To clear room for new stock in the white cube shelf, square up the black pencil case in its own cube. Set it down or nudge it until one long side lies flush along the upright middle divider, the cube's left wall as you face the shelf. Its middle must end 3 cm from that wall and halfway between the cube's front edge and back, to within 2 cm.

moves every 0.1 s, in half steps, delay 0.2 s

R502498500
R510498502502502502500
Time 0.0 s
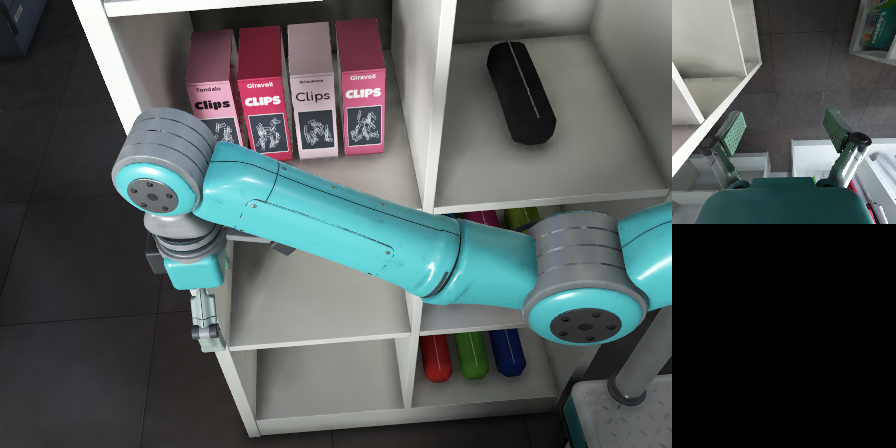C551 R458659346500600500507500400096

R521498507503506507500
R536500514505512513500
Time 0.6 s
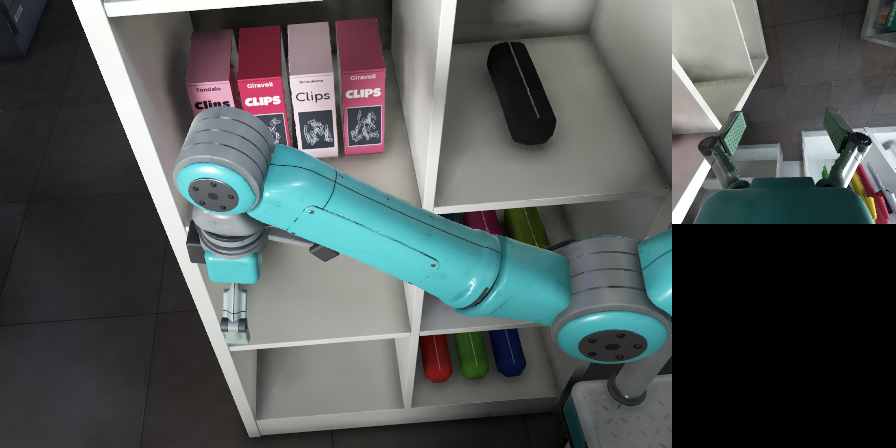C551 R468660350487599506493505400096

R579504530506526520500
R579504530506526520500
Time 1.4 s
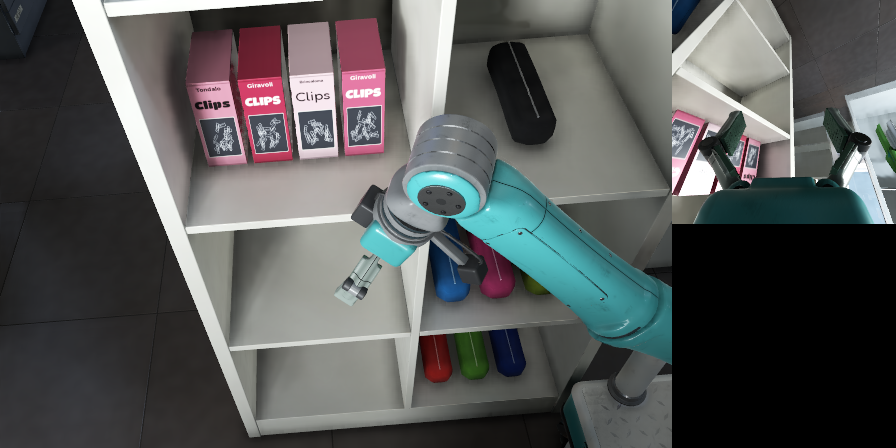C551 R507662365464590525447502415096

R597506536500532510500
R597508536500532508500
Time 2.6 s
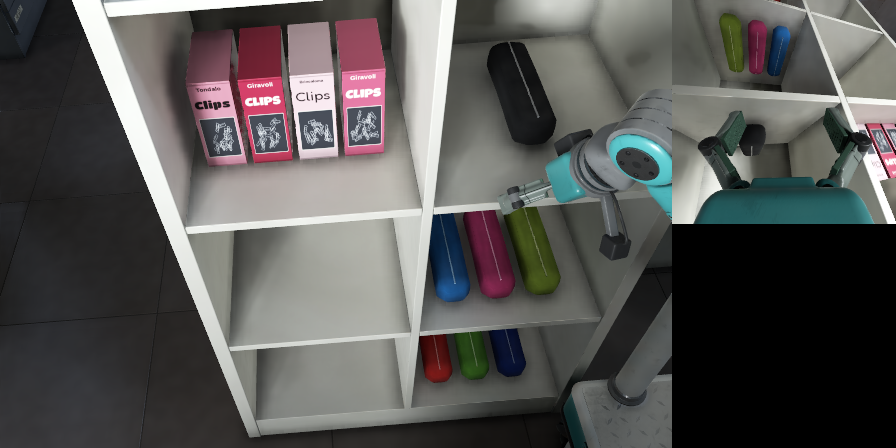C551 R561666395479587545405492471096

R522500577497524493500
R516498559499518494500
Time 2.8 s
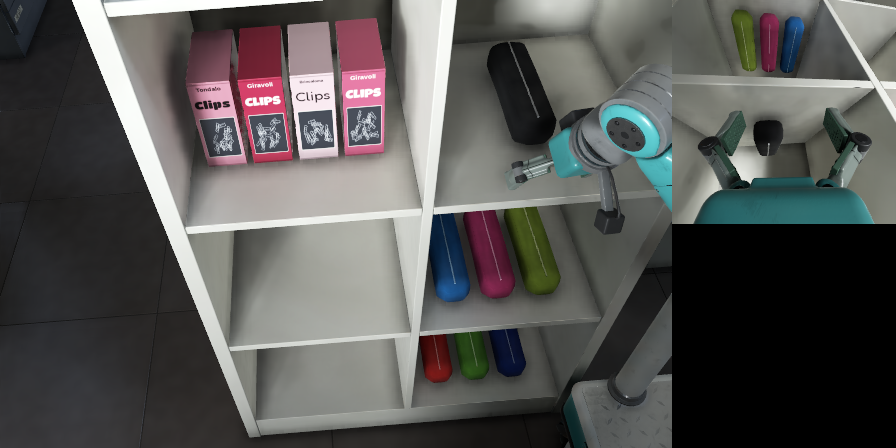C551 R565667407487589545402494484096

R510498539501512496500
R505498522500508498500
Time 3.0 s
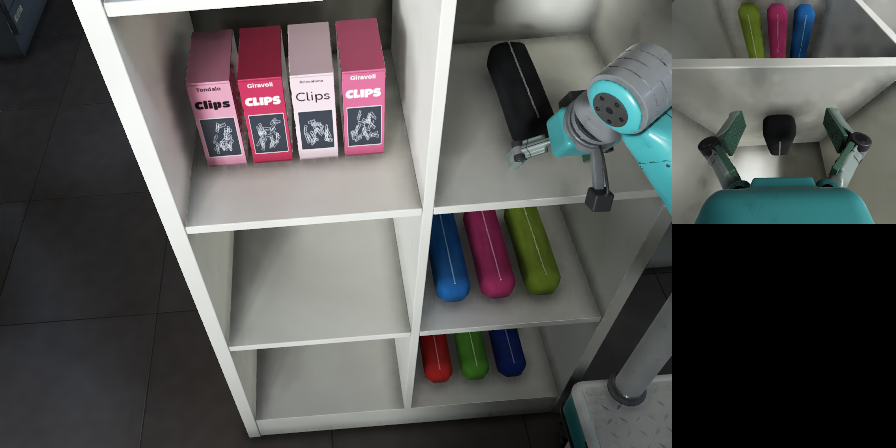C551 R566667412491589545401496489096

hold
R502498502
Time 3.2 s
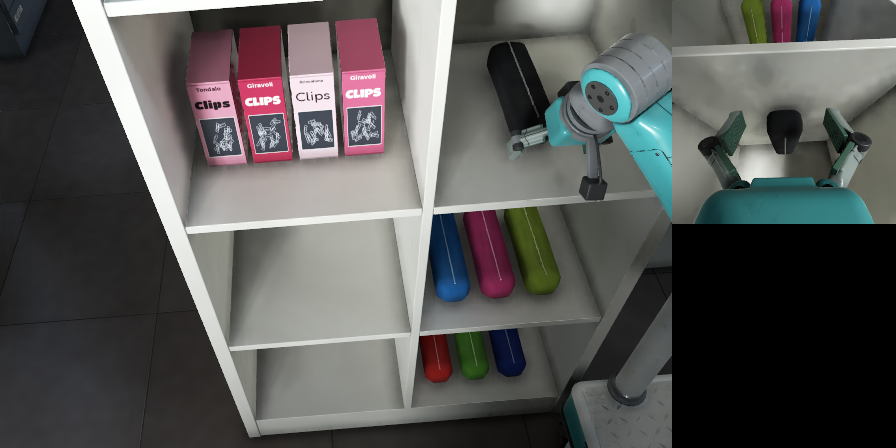C551 R567667414493589545400496492096

hold
hold
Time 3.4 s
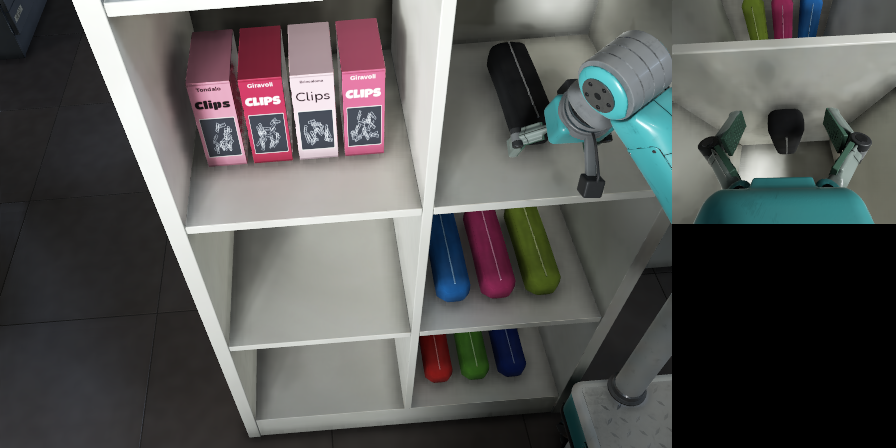C551 R567667415493589545400497492096

hold
hold
R502496498
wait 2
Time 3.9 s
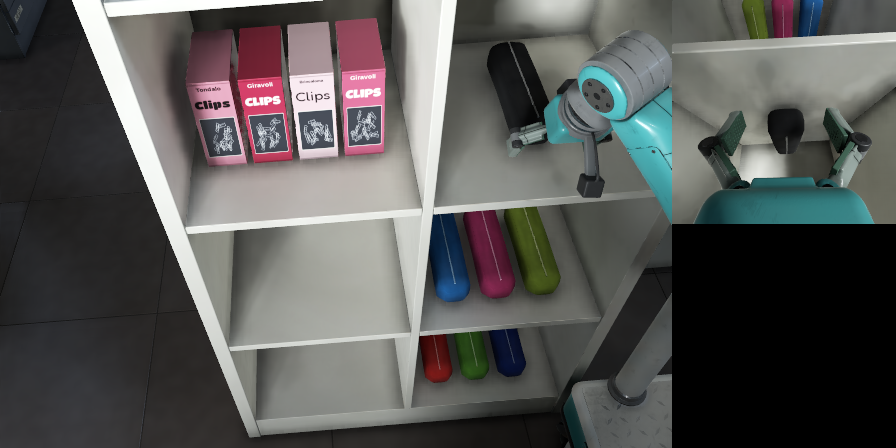C551 R567667415493589545400497492096

R502498502
R500500516
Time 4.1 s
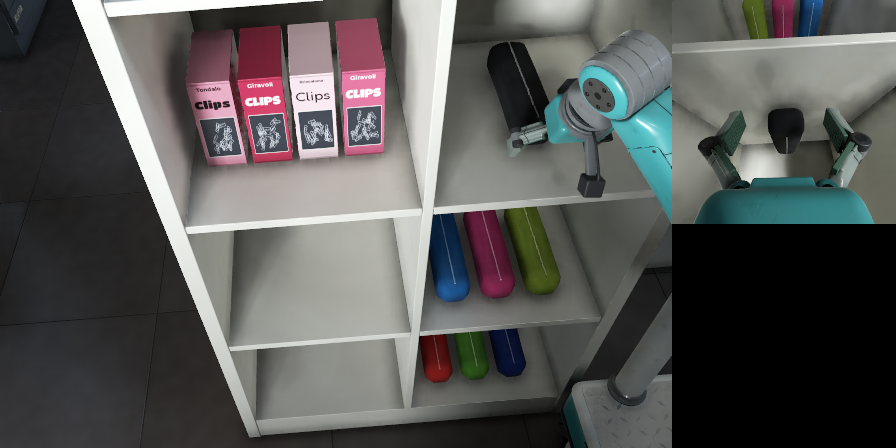C551 R567667414493589545400497492096

R498504536
R495506558502500500500
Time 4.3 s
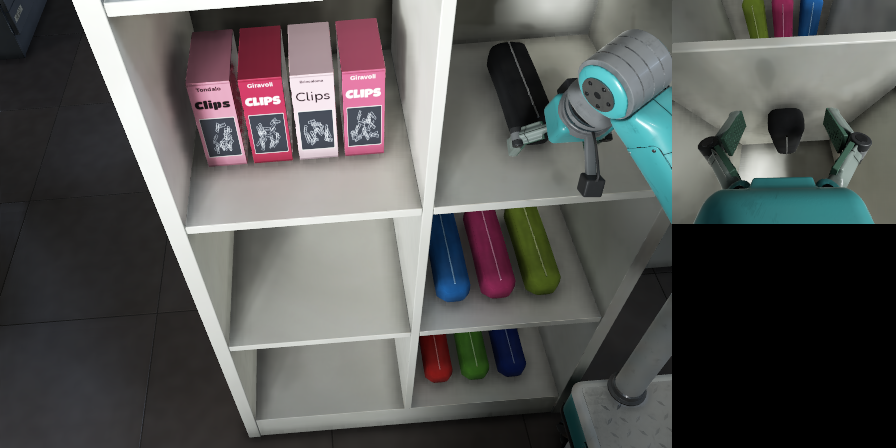C551 R567667416493589545400497492096

R494508572504500501500
R492508582504500501500
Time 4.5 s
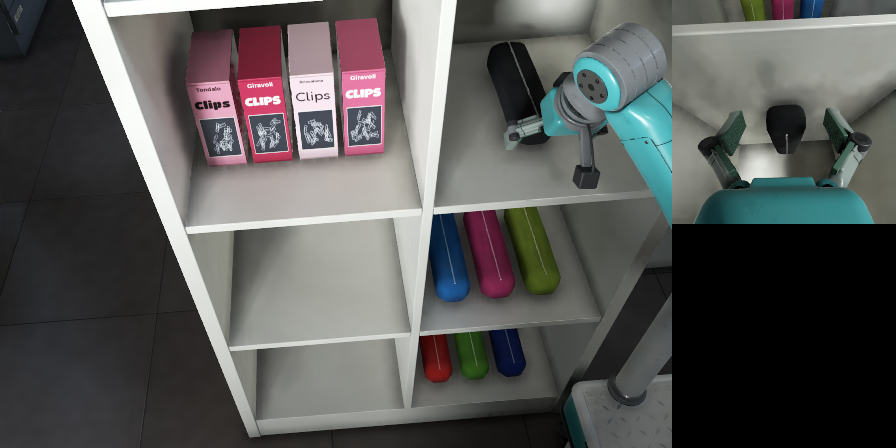C551 R566668422493589546400497492096

R492508584
R494508574504500501500
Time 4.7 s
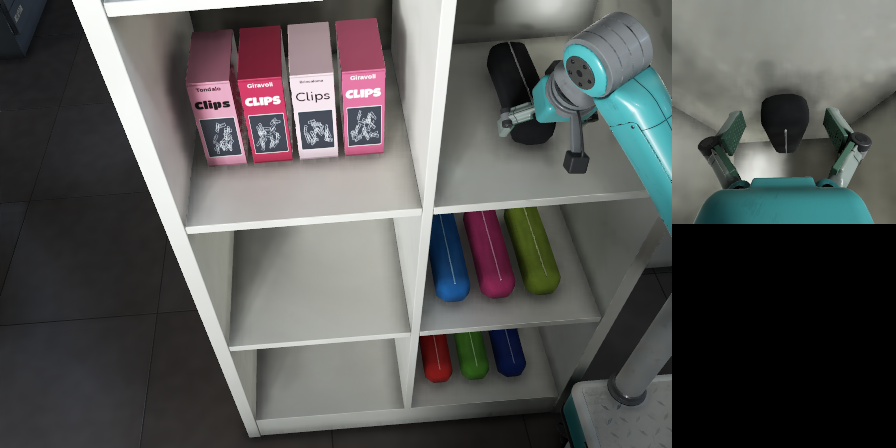C551 R565669431493588547400497492096

R497506559
R498502545
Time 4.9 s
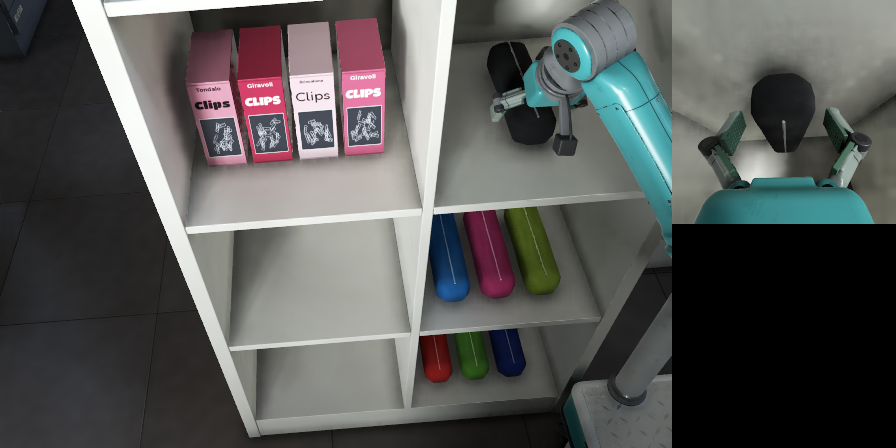C551 R564671442493588547400497492096

R499502533
R500500518
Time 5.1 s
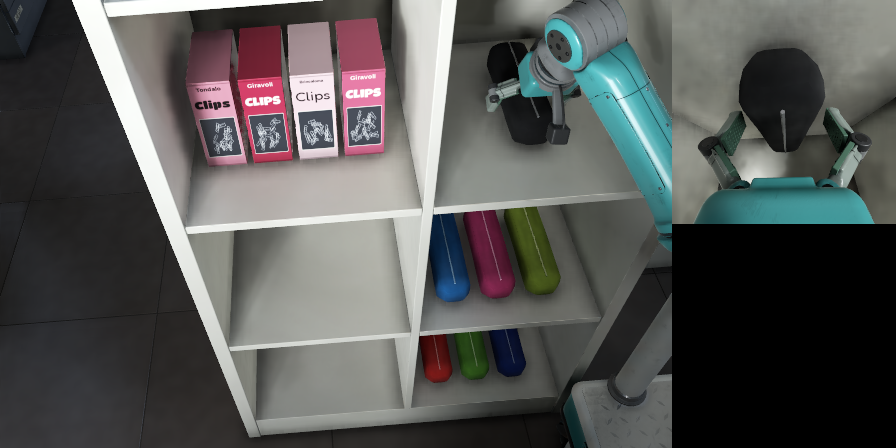C551 R564671445493588548400497492096

R501498504
hold
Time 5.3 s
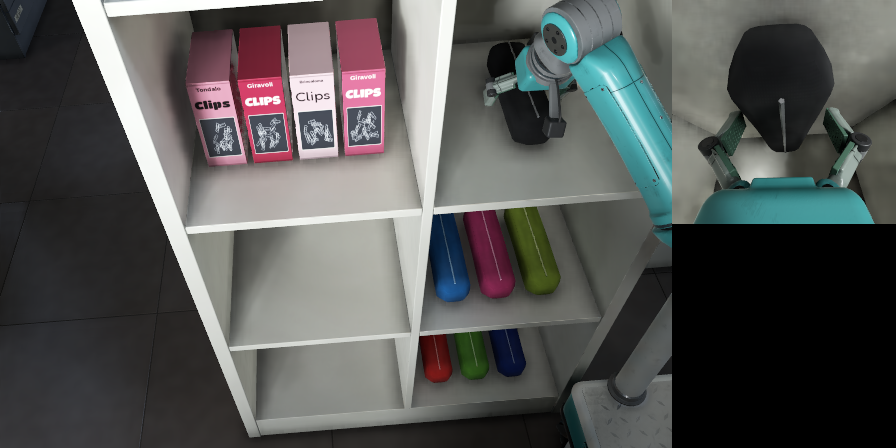C551 R564671448493588548400497492096

R502498498500500500460
R502498498500500500460
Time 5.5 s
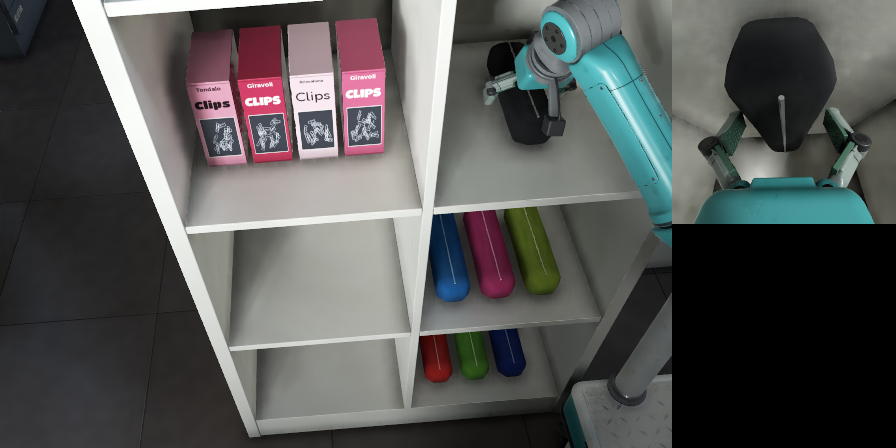C551 R564671448493588548400497492096

R500498498500500500460
hold
R502498500500500500460
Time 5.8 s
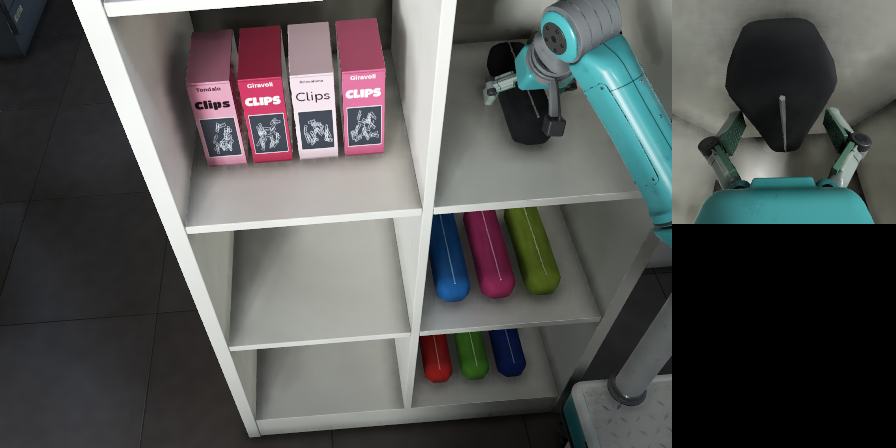C551 R564671448493588548400497492093

R502498500500500500468
hold
